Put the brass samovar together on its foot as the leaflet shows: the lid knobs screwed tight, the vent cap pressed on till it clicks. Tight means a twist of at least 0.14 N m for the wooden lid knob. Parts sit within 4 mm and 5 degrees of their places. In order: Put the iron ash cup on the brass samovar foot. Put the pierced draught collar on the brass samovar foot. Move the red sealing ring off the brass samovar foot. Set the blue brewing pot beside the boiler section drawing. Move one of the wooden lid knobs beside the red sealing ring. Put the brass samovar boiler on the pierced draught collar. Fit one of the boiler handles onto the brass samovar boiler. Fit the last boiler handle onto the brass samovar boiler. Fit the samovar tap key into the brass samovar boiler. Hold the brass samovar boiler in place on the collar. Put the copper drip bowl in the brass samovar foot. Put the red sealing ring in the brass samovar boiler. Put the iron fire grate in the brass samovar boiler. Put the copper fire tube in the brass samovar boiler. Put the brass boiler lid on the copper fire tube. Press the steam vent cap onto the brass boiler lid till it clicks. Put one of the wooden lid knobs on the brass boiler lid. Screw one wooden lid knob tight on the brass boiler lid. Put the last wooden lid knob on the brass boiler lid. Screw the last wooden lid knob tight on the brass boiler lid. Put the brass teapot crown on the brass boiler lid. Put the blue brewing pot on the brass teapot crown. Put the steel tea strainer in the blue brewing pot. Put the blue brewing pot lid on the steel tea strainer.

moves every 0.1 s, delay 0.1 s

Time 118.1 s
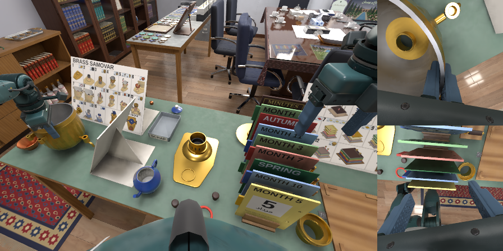C546 R565564305500600500600500501085e627529268 L374622354501600497548497412005e387549284 E500545

L499470502
L499478502
L500487501
hold
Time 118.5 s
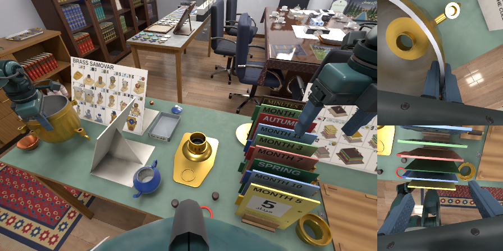C546 R565564306500600500600500501085e627529268 L373613354501600498548498412005e385544282 E500545

hold
hold
L500496501504500502500
L501495501
L504490501504501501500
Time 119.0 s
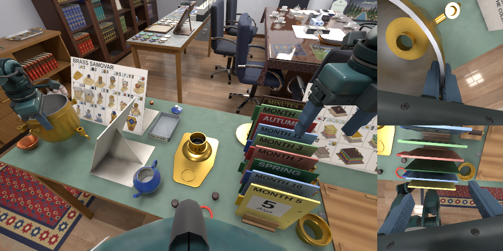C546 R565564306500600500600500501085e627529268 L374612354501600499548498412005e385544282 E500545

L509484501503503501500
L517474501503507502500
L525464501503510502500
L532457501503512501500
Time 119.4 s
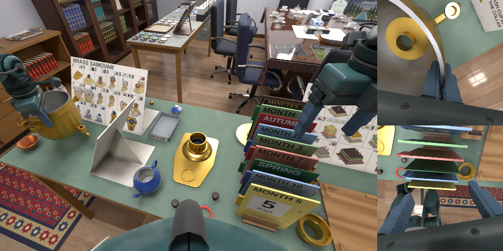C546 R565564306500600500600500501085e627529268 L378607354500600499544499410005e384542280 E500545

L534455501503512500500
L535454501503512500500
L536454501503513501500
L537453501503513501500
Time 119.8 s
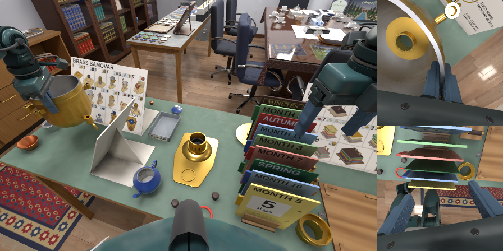C546 R565564306500600500600500501085e627529268 L391590354500600499527499404005e383535280 E500545

L536453501503513500500
L536453501503513500500
L536454501503513500500e513479509
L536454501503513500500e516478511
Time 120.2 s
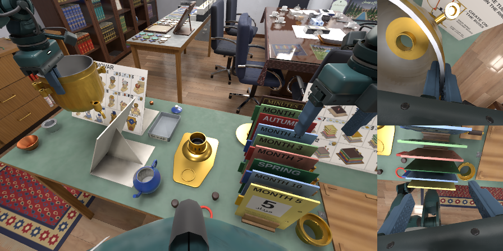C546 R565564306500600500600500501085e627529268 L406572355500600499508499400005e387528283 E500545

L535454501503512500500e517479510
L537455500504513500500e518479510
L539458500504514500500e520481510
L544467501503516500500e523485512
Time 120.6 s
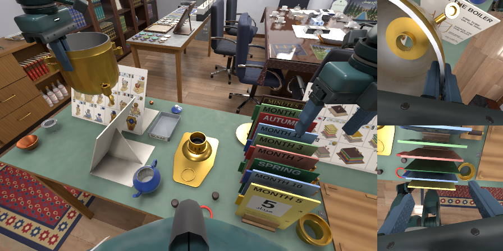C546 R565564306500600500600500501085e627529268 L422554355499600499488499401005e396519288 E500545

L548479501503517499500e524485512
L549498500503518499500e519489508
L547513500503517499500e517497510
L544526500502515499500e514507511
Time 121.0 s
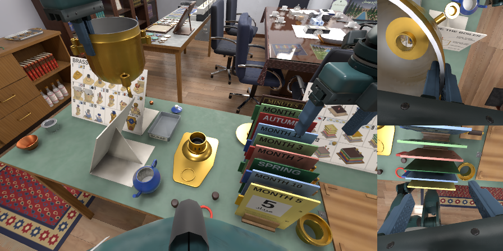C546 R565564306500600500600500501085e627529268 L441547356499600500464500407005e406513294 E500545

L541533500502514499500e513512512
L538535500503513499500e513513512
L539535500503513498500e514515512
L538535500502514498500e516517512
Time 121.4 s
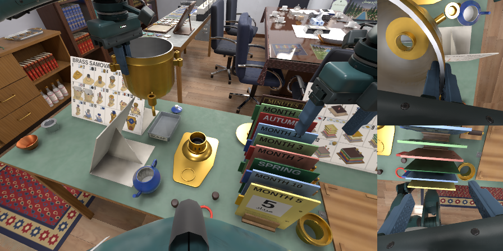C546 R565564306500600500600500501085e627529268 L459561356498600500444499417005e413518299 E500545

L538536500502514498500e518518512
L538535500502513498500e520518511
L538535500502513498500e523520511
L538534500502513498500e525521510
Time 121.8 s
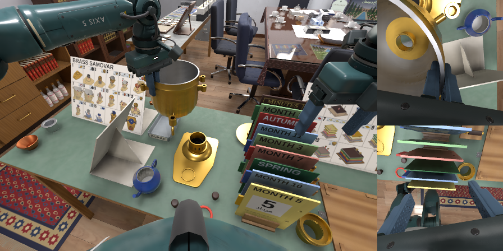C546 R565564306500600500600500501085e627529268 L475578356498600500428499430005e422526305 E500545

L539534500502513498500e526522508
L536532500502513497500e526520507
L532529500502512497500e524518505
L523519500502508497500e517511503
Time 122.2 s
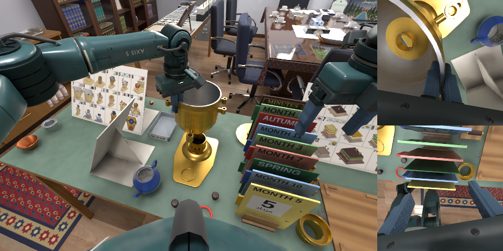C546 R565564306500600500600500501085e627529268 L492596357498600500415498448005e438537309 E500545

Re500500500 L515510500502505497500e510506501
L507502500e501503501
Le498500500
hold
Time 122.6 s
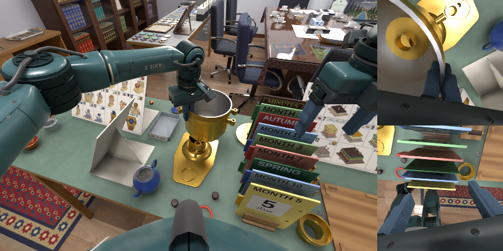C546 R565564306500600500600500501085e627529268 L498602357498600501411498453005e441539309 E500545

L500496500501500497500
L500496500501500496500
hold
L501496500501500496500
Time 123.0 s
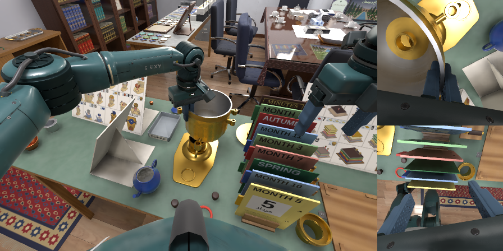C546 R565564306500600500600500501085e627529268 L498602357499600500412499453005e440540309 E500545

hold
hold
L501496500501499497500
hold
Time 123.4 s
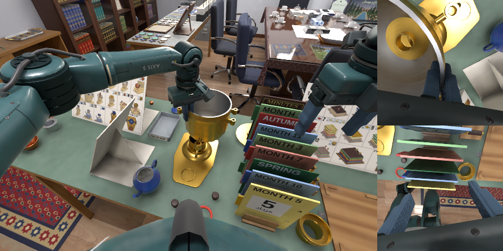C546 R565564306500600500600500501085e627529268 L498602357500600500412500453005e440540309 E500545

L498496499501500497500
L494496497
L488497494
L481498492501500497500
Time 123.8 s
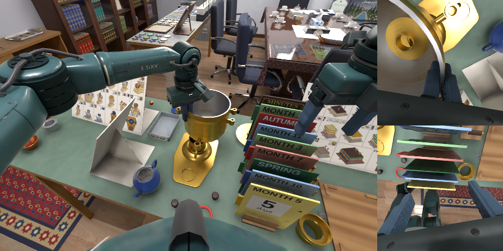C546 R565564306500600500600500501085e627529268 L496602356501600500412501453005e436540309 E500545

L483502493e479498499
L491505497
L499504499
L501500500
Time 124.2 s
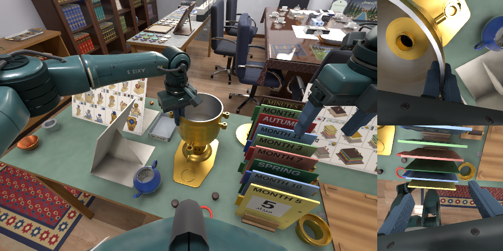C546 R565564306500600500600500501085e627529268 L490605354501600500412501453005e431540308 E500545

hold
L501496500
L501496500502500497500
hold
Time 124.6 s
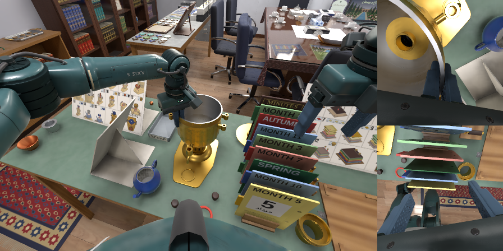C546 R565564306500600500600500501085e627529268 L490606353501600500412501453005e431541308 E500545

hold
L501499500
L502502500
L501504500
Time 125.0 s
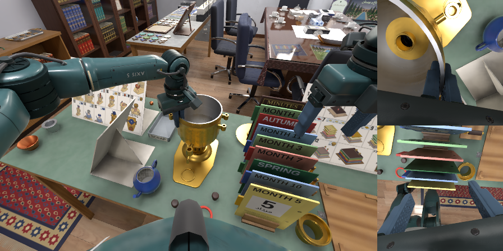C546 R565564306500600500600500501085e627529268 L490607354501600500412501453005e431541308 E500545

L501503500
L500504500
L501504500
L501504500
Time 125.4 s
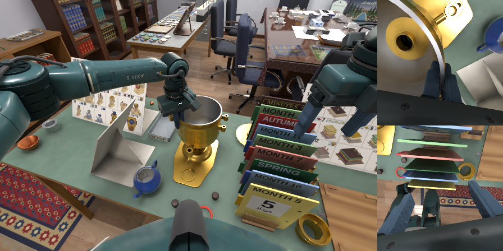C546 R565564306500600500600500501085e627529268 L490608354503600500412503453005e430542309 E500545

L502504500
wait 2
L502501500
L502498500
L502496500
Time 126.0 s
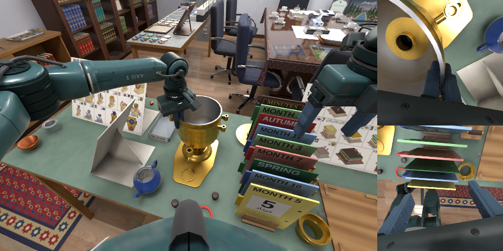C546 R565564306500600500600500501085e627529268 L490608354502600500412502453005e431542308 E500545

L501493500
hold
L501494500
hold
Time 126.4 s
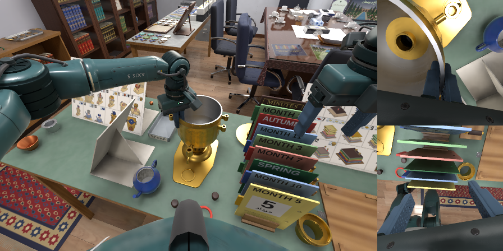C546 R565564306500600500600500501085e627529268 L490607353501600500412501453005e431541308 E500545

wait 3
L501495500
hold
L502495500
hold
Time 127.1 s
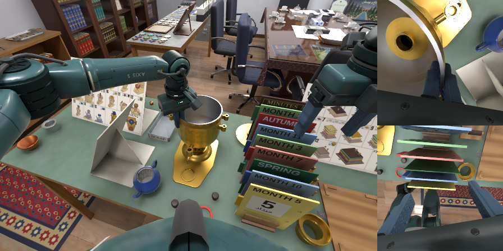C546 R565564306500600500600500501085e627529268 L490607353501600500412501453005e431541308 E500545

hold
L500496500
L500496499
L500498499
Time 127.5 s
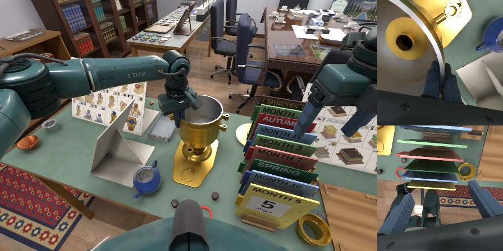C546 R565564306500600500600500501085e627529268 L490607353501600500412501453005e431541308 E500545

L501499499
L501500500
L501500500
L501501500
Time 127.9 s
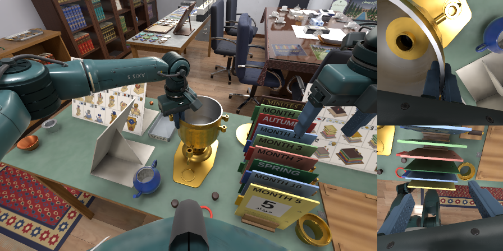C546 R565564306500600500600500501085e627529268 L490607353501600500412501453005e431542308 E500545

L501502500
hold
hold
L502500500
L502497500
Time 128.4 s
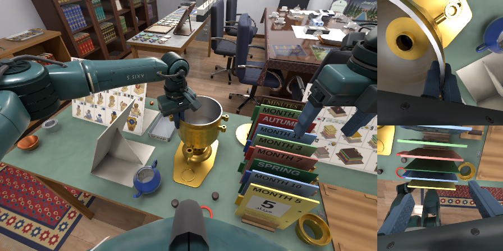C546 R565564306500600500600500501085e627529268 L490608353502600500412502453005e431542309 E500545

L502495500
L501493500
L501493500
hold
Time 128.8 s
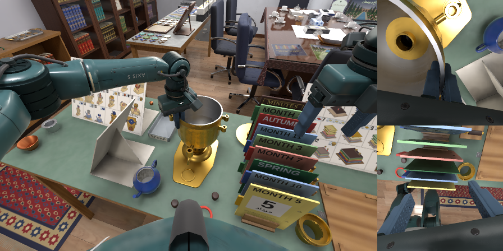C546 R565564305500600500600500501085e627529268 L490607353501600500412501453005e431541308 E500545

hold
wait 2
L501496501
L501497501
L501499501501499497500
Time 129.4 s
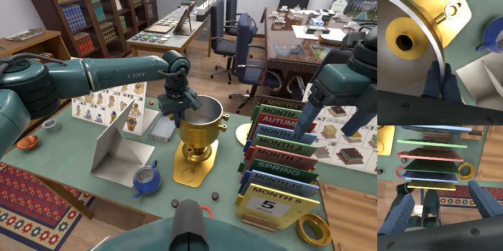C546 R565564306500600500600500501085e627529268 L490607353501600500412501453005e431541308 E500545

L501500500
L501500500
L501500500
L501502500
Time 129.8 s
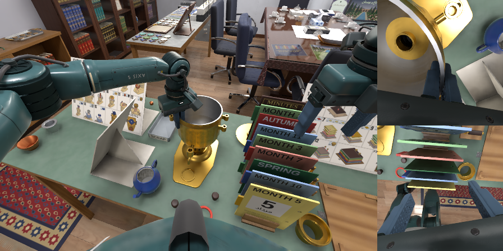C546 R565564306500600500600500501085e627529268 L491608354502600500412502452005e431542308 E500545

hold
hold
hold
L501499500
L501497500
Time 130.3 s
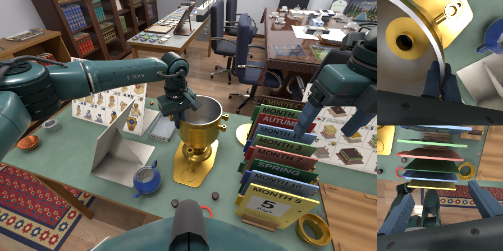C546 R565564306500600500600500501085e627529268 L490608354502600500412502452005e431542308 E500545

L501495500
L501493500
L501493500
hold
